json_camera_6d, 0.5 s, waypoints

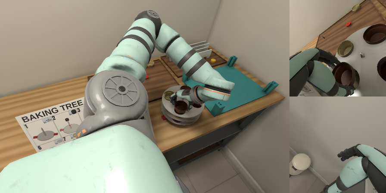R 580 461 -117, 3 65 76, 92 -31 23, 81, tips 13 -10 103, 18 89 104, 3 90 105. L 159 38 590, 4 65 76, 77 47 -44, 52, tips 13 -6 105, 18 -71 105, 3 -71 105. Base. Head 67 48. Camera 612, -3 -66 -75
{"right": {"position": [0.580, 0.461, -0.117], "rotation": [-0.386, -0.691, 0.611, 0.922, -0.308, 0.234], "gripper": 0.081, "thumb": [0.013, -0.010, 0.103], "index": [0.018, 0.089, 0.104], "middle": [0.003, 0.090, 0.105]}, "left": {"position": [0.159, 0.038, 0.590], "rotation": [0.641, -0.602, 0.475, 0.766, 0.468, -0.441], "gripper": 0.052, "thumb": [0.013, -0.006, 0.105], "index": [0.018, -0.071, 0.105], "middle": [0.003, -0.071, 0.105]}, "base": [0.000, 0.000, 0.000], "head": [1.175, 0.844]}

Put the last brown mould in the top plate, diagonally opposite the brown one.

{"right": {"position": [0.580, 0.461, -0.117], "rotation": [-0.386, -0.691, 0.612, 0.922, -0.308, 0.234], "gripper": 0.081, "thumb": [0.013, -0.010, 0.103], "index": [0.018, 0.089, 0.104], "middle": [0.003, 0.090, 0.105]}, "left": {"position": [0.160, 0.051, 0.604], "rotation": [0.641, -0.610, 0.466, 0.766, 0.468, -0.441], "gripper": 0.038, "thumb": [0.013, -0.008, 0.105], "index": [0.018, -0.070, 0.105], "middle": [0.003, -0.070, 0.105]}, "base": [0.000, 0.000, 0.000], "head": [1.174, 0.844]}
